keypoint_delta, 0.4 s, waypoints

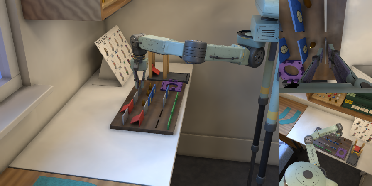R -16 697 1574, 0 100 0, -97 0 24, 14. Base. Camera 770, -1 43 90, 100 3 0

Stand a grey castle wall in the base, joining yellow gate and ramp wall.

R500500500486500503514500497 B500500500
